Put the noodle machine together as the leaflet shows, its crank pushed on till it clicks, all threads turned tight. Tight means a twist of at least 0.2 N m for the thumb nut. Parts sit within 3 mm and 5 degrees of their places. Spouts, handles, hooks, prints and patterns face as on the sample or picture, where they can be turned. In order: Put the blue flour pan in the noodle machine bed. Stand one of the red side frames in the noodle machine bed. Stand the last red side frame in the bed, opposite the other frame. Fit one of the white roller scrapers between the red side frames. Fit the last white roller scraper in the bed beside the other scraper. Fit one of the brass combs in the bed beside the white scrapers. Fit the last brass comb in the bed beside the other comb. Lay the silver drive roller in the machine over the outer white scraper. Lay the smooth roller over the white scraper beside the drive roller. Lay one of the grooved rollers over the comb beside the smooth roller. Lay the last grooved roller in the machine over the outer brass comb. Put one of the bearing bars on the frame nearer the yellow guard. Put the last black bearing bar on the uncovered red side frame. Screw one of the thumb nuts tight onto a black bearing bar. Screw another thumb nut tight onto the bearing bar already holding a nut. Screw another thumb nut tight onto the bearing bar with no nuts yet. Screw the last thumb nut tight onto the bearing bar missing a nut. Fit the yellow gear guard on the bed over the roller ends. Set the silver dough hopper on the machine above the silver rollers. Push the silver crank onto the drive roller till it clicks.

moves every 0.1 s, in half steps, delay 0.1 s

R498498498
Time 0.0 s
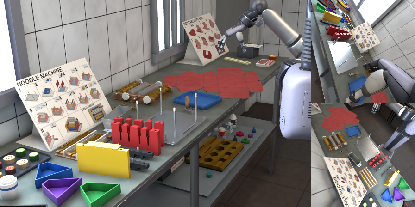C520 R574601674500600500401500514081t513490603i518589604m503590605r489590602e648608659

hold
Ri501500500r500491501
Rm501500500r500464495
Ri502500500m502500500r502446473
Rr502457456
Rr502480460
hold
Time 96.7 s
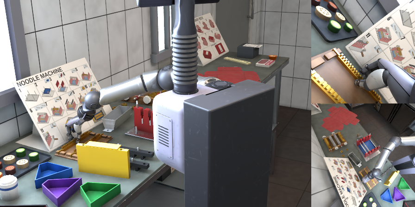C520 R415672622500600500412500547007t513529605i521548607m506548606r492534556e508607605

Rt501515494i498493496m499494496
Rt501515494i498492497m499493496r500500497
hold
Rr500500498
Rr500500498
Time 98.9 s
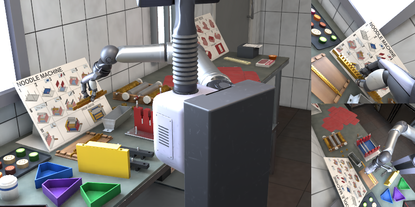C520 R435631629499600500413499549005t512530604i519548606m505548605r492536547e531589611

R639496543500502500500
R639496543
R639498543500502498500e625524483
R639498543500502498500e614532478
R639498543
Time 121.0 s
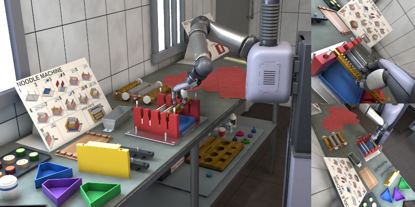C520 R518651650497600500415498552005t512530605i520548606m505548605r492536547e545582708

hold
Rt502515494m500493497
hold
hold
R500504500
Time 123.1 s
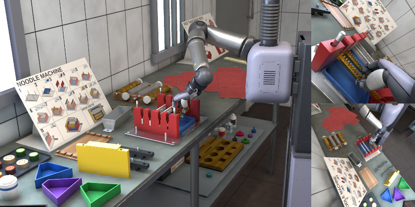C520 R518661650497600500415498552005t512531604i520548606m506548605r492536547e543586706

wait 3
R500500500t501511496i499495498m499494497
Rt500504499i500498499m500498499
Rt500499500i500501500m500501500
Rt500498500i500503500m500503500
Rt500497500i500504500m500504500
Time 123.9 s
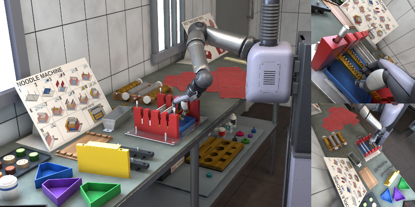C520 R518663650497600500415497552009t513528605i520549605m506549605r492536547e542587706

hold
Rm500503500
hold
R500496498m500503501
R500480498e505496506
R500458498e509486511
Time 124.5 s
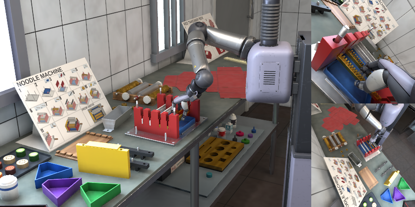C520 R518662650497600500415497552014t512526605i521552605m506553605r492536547e542587706

R500432500
R502420498m500499500r500499504
R502436498i499500500r500498505
R502462498r500498506
Rr500499504
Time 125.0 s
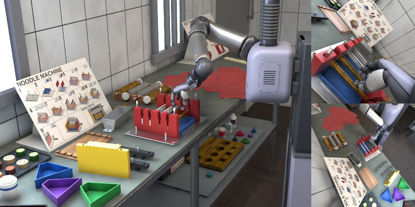C520 R518651650497600500415498552014t512526605i520552605m506553606r492535551e545582708

Rr500500503
Rr500500502
hold
R500474502t500492500i500508500m500508500
R499432506t500488500i500512500m500512500e524472520
R491404531500500498500t500489500e543464546
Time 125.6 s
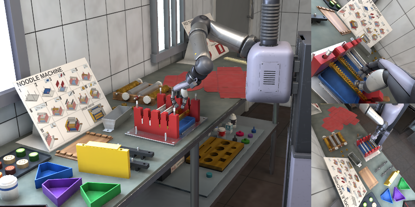C520 R518649650497600500415498552017t512525605i520554605m506554606r492534555e546580709

R479406567e560474574
R469430602e575490599
R461458625500498500500e582512604
R458478635e583526602
R457490639e584536594
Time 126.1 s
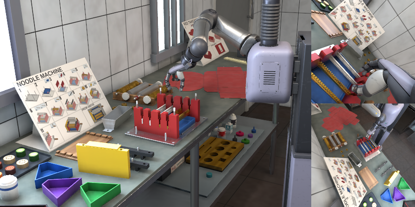C520 R514634664498600500415499552038t512514605i520564605m506565606r492534555e557576723

R457496641e583538582
R457500641502498498500e580540570
R455500642e575540560
R455500642
R455500642
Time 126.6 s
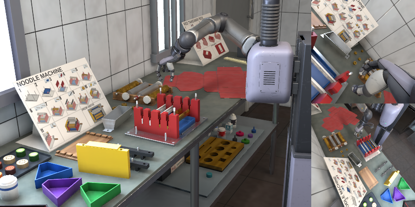C520 R504633695499600500414499551038t512514605i520564605m506565606r492534555e576585741

R457500641
R457498641500500500500
R457498641500498500500
R457498641
R457502641e507520507
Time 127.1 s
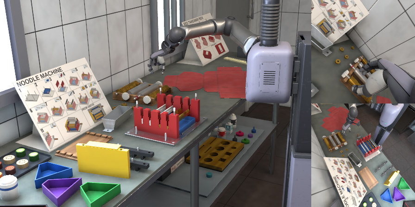C520 R495633720500600500414500551038t512514605i520564605m506565606r492534555e583589745

R457512639e498520504
R458528633e484520500
R464556618502498500500e480524498
R472584592e480532498
R481596562
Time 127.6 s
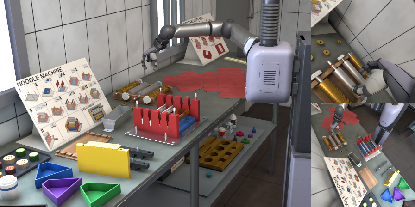C520 R487637748500600499413500550038t512514605i520564605m506565606r492534555e582593746

R489590533
R496566515
R500536502500500500500
hold
R502502498
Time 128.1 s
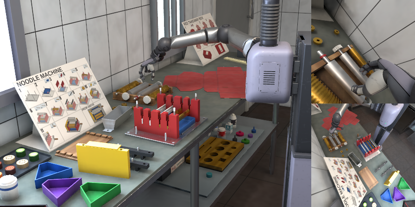C520 R484653756500600500413500549038t512514605i520564605m506565606r492534555e579598745

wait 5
R500496496
hold
hold
R502514498
R502530498
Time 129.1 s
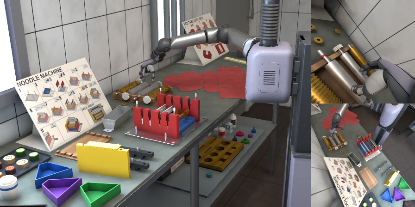C520 R484653756501600500413501549038t512514605i520564605m506565606r492534555e579598745

R504548498500500502500
R502554498
R502554498
R502548498
R502540498
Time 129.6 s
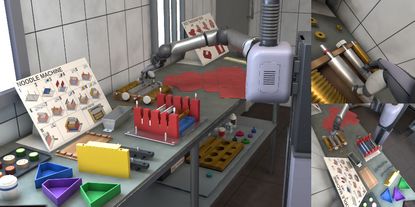C520 R484663756500600500413500549038t512514605i520564605m506565606r492534555e578601745

R502534498
R502522498
hold
hold
hold
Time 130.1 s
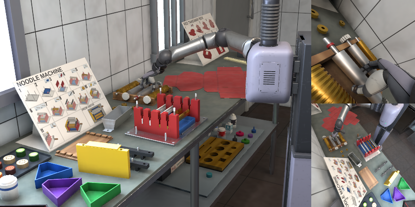C520 R484668756500600500413500549038t512514605i520564605m506565606r492534555e577602745

hold
Rt500506500i500495500m500494500
hold
Rt500506500i500495500m500494500
Rt501505499i500498500m499497499
Rt501515496i499494498m499493497r500500498
Rt502525492i499489497m499489495
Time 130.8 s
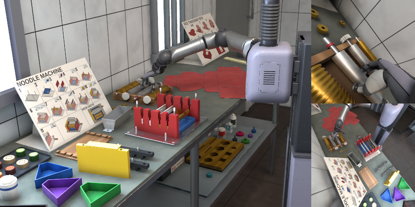C520 R484668756500600500413500549032t512517605i520561606m505561606r492534555e577602745

Rt502527491i499488496m500487495r500500497
Ri499487497
Rr500500498
Rr500500498
Rr500500498
hold
R502494498r500500498
R502476498
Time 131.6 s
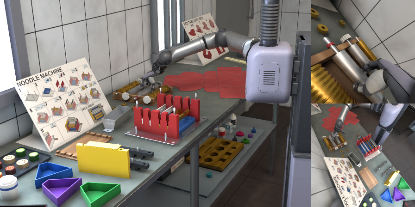C520 R484668756500600500413500549029t512519604i520560605m506560605r492534550e577602745

R502454498502498500500
R500426498500488500500r500501499
R500406496500478500500e519482506
R502392496500466498500e519482506
R502390496500456496500r500501499
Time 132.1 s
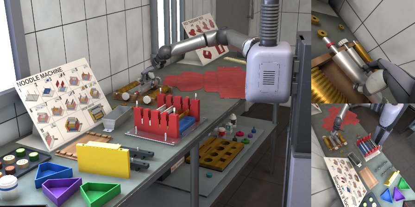C520 R484660756500600500411500545029t512519604i520560605m506561605r492535548e579600745

R502390496500450496500
R501396494498448496500
R502406486500448496500
R504418477500448496500
R505432469500448496500
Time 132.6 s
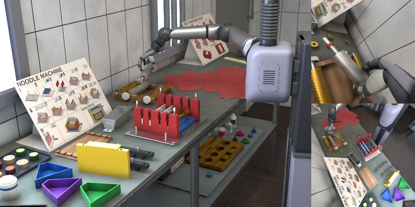C520 R484641756503600499401503515029t512519604i520560605m506561605r492536547e580596745

R504442461500450498500
R505452455502450498500
R505460449502450498500
R506468443502448496500
R506474439502448496500
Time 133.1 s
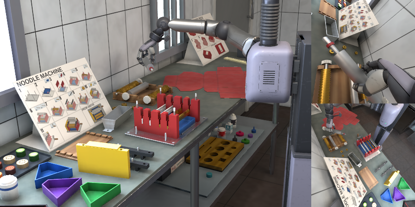C520 R485630749505600501402506480029t512519604i520560605m506561605r492536547e578593744

R507480435502450496500e477502490
R509486431502450496500
R508490429502450496500
R508492427502448496500
R508494425502448496500
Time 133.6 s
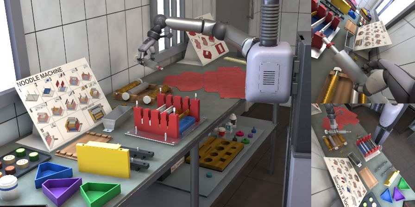C520 R486627735508600505417509445029t512519604i520560605m506561605r492536547e573593741

R508494425504450498500
R510494426504450498500t504525492
R510494426504450498500
R510494426504450498500
R510494425504450498500
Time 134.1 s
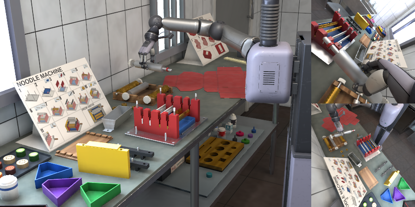C520 R487627721507599510442512420029t513519604i520560605m506560605r492536547e568592738

R508494425504450498500
R508494425504448498500e469506477
R510494425504448498500e467504475
R510494426504450498500
R510496426504450500500
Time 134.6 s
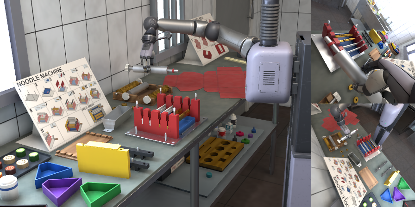C520 R488627709505599514470515406029t513519604i520560605m506560605r492536547e563592735

R510494426504450500500
R510494425504448500500t501526492
R510494425504450500500
R510494426504450502500
R510496426504450502500
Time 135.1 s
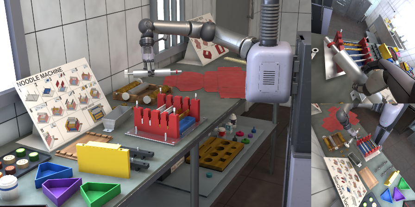C520 R490627693499598518508518402029t512519605i520560605m506561605r492536547e555591727

R510496426504450502500
R510496426504450502500
R510498428504450502500e467502457
R511500432504448502500
R509506435502448502500
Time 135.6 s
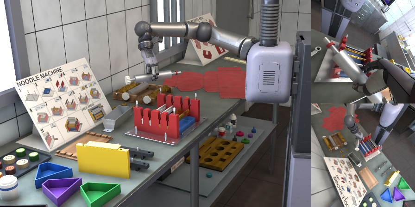C520 R491627681492598519537521410029t512519605i520560605m506561605r492536547e550590721

R510510439502450502500
R510516443502450502500
R508524447504450504500
R507534455504450504500
R508540465504452504500
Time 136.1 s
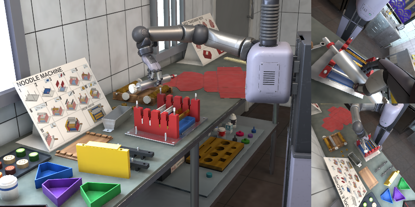C520 R492631668484597517568523431029t512519605i520560605m506561605r492536547e543591711

R507542475502460502500
R506536485500470502500
R503524494500482502500
hold
hold
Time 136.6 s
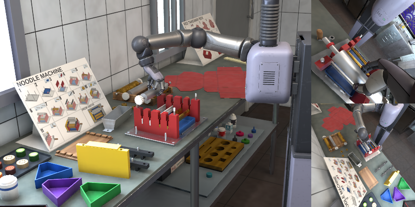C520 R493639664479597514582525448029t512519605i520560605m506561605r492536547e542594709

hold
hold
hold
Rt503525491
R504500498e498512502
R504508498e498512502
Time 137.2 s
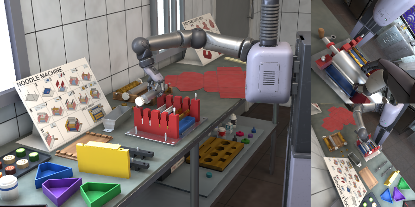C520 R493640664478597514582525449029t512519605i520560605m506561605r492536547e542594709

R504516500
R502520500
R502522500
R502520498
R504522498
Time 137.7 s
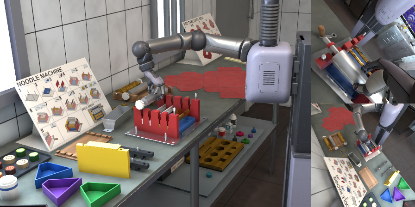C520 R493645665479597514582525449029t513519604i520561605m506561605r492536547e541597709

R504526498
R504534498
R502538498
R502538498
R502532498
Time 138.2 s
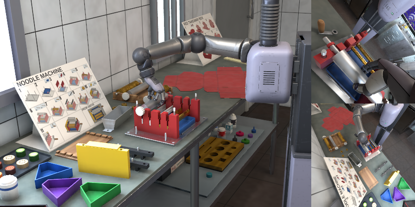C520 R493651664479597514582525449029t513519604i520561605m506561605r492536547e541599710

R504524498
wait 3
R502500498t502519495i499490498m499490497
Rt501507499i500497499m500497499
Rt500499500i500501500m500501500
Rt500498500i500502500m500502500
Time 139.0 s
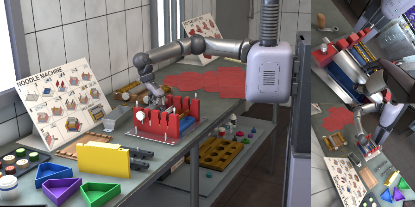C520 R493656664478597513582526449031t513518605i520561605m506561605r492536547e541601710

Rt500497500i500503500m500503500
Rt500497500i500504500m500504500
Ri500503500m500503500
Rt500498500i500501500m500501500r500499503
R502494498r500499504
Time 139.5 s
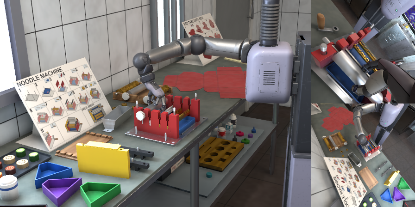C520 R493656664478597514582525449039t512514605i520565605m506566606r492536547e541601710

R506478495r500499505
R509456493m499500500r500499505e502486504
R513430495r500499504e505474506
R512416499500506500500e507468507
R504428516500520498500
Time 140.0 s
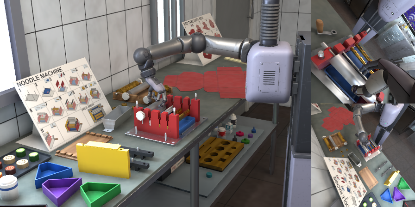C520 R494649664478597514582526449040t512513605i520565605m505565606r492534554e541599710

R496454535500534496500
R489478549498544496500
R486492558498550496500
R484496560498552498500
R484498560498552498500
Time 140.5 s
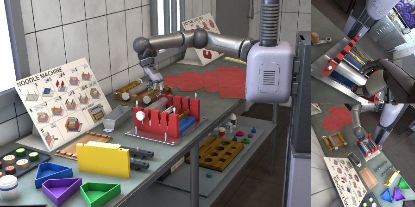C520 R492641673485597518565523428040t512513605i520565605m505565606r492534555e545596716

R484498560496552498500
R484498560496552498500e520510534
R484498560496552498500
R484498560496552498500
R486500560496552498500
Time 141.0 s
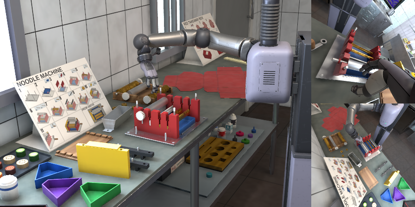C520 R489641684492598519539520410040t512513605i520565605m505565606r492534555e549596722

R486498560496552498500
R486498560496552498500
R484498560496552500500
R484498560496552500500
R484498560496552500500
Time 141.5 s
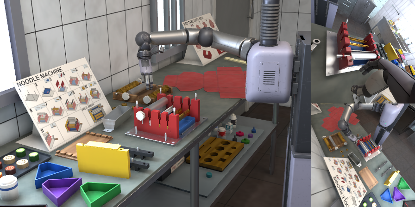C520 R486641697500599517504517402040t512513605i520565605m505565606r492534555e554597728

R484498560496552500500
R484498560496552500500e522506522
R486498560498552502500e525508524
R486498560498552502500
R486498560496552502500
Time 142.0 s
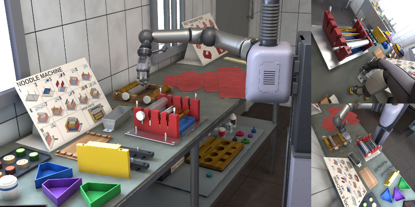C520 R483641709505599514469515406040t512513605i520565605m505565606r492534555e558597732

R487498562496552502500
R485498562496552502500
R485498562498552502500
R484496560498552504500
R486498560498552504500
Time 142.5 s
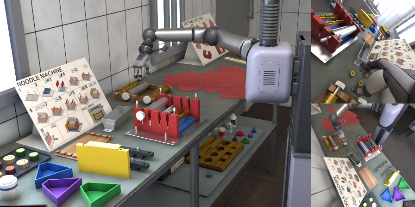C520 R480641721508599509438512423040t512513605i520565605m505565606r492534555e562598736

R486498560496552504500
R487498562496552504500
R487498562498550504500
R486496560498550504500
R486498560498552504500
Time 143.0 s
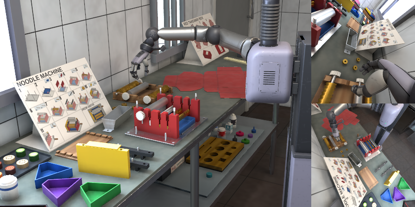C520 R477641734508600504414509449040t512513605i520565605m505565606r492534555e566597738

R486498560498552504500e509502505
R488500560500552504500e507504505
R488500558500552504500
R488502558500552504500
R488504556501552506500
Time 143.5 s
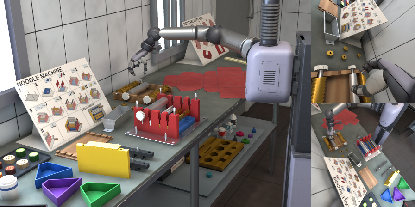C520 R474642746506600501402506483040t512513605i520565605m505565606r492534555e567597739

R487508552501552506500
R489514549501552506500
R489518545500552504500
R490524541502552504500
R491532533502550504500
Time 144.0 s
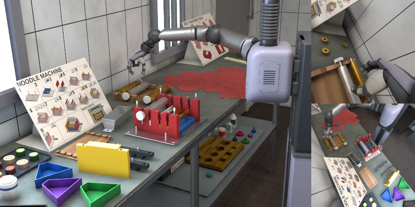C520 R471644756503600499402503519040t512513605i520565605m505565606r492534555e566596738

R495538527503548506500
R498540516502540504500
R499536508502532504500
R500524502502520502500
hold
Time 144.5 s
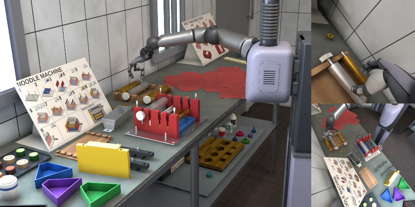C520 R470652761500600500412500547040t512513605i520565605m505565606r492534555e564597737

R502502498
hold
hold
R502514498e500514502
R500530498500502500500
R500548500
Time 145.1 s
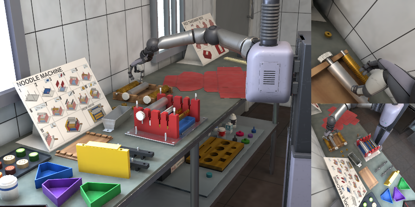C520 R470654761500600500413500549040t512513605i520565605m505565606r492534555e564597737

R500556500
R500554500
R502548498
R502540498
R502534498
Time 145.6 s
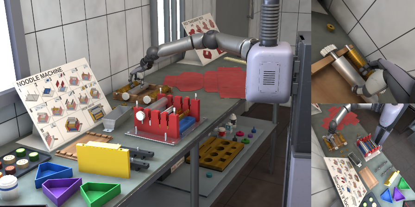C520 R470665762500600500413500549040t512513605i520565605m505565606r492534555e562603736

R502522498
hold
hold
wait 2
Rt500505500i500495500m500494500
hold
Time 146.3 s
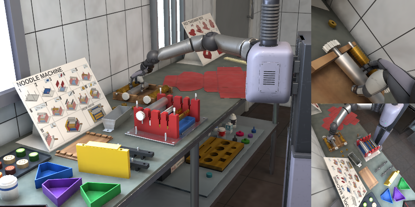C520 R470668762500600500413500550040t512513605i520565605m505565606r492534555e561604735

Rt500505500i500495500m500494500
Rt500501500i499500500m500499500
Rt501510498i499496499m500495498
Rt502520495i499491498m500491496r500500498
Rt502526492i499487497m500487495
Ri499488497r500500497
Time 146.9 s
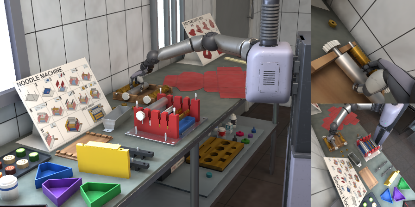C520 R470669762500600500413500549030t513518604i520560605m505560605r492534554e561604735

Rt502525492i499487497m499487496
Rr500500498
Rr500500498
hold
Rt502525492r500500498
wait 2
Rr500501498
hold
R502494498
hold
Rr500501499
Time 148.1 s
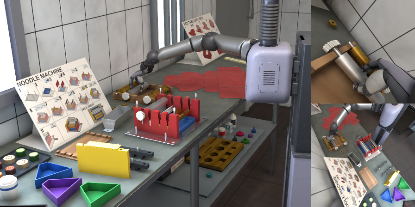C520 R470669762500600500413500549029t513519604i520560605m505560605r492535547e561604735

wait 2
R502474498
R504452496
R502418496500500504500
R504388496503500506500e528462515
R504366496505500510500e532450515
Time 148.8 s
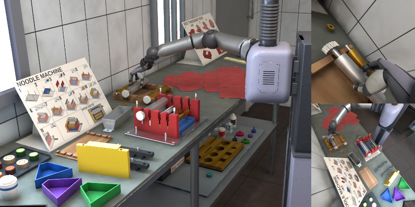C520 R470659762499600500413499550029t513518604i520560605m505560605r492536547e563600737

R505356493507500513500e536448516
R512356477510502515500e546446517
R517364454510502519500e552446519
R528386421512502521500e556452520
R537414393512500521500e558464520
